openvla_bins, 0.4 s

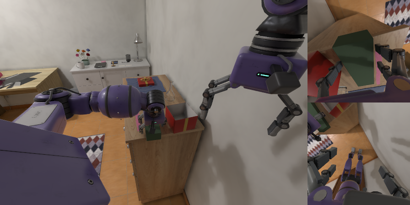R 202 46 313, 0 82 57, 84 31 -44, 128. L -9 126 688, -6 53 84, -99 9 -12, 104. Camera 533, 0 -82 -57

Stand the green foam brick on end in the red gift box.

128 128 128 128 128 128 255 128 128 128 128 128 128 127
